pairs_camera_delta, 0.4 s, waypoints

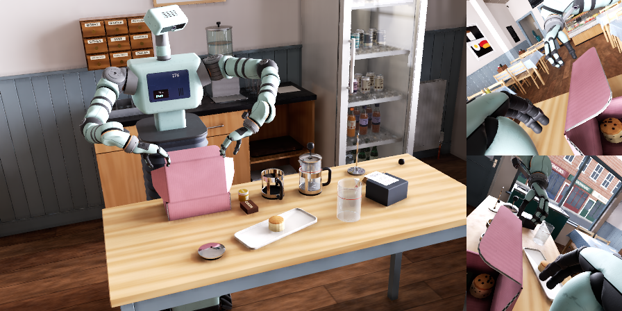R -268 31 1703, 32 74 59, 94 -18 -28, 55, tips 13 6 105, 18 73 105, 3 73 106. L -16 -10 1766, -32 86 40, 67 -9 73, 55, tips 13 -6 104, 18 -73 105, 4 -73 105. Base. Camera 897, -6 -92 -38

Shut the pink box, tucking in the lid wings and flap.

R: position x=+10 y=+21 z=+13 rotation rx=-1.5 ry=-4.3 rz=-3.7 grip=-2 thumb thumb_x=+0 thumb_y=+3 thumb_z=+0 index index_x=+0 index_y=-2 index_z=+0 middle middle_x=+0 middle_y=-1 middle_z=+0 | L: position x=-7 y=+22 z=+14 rotation rx=-2.6 ry=-4.0 rz=+0.1 grip=-5 thumb thumb_x=+0 thumb_y=-5 thumb_z=+0 index index_x=+0 index_y=+3 index_z=+0 middle middle_x=+0 middle_y=+1 middle_z=+0 | base forward=+0 left=+0 turn_left=+0.0
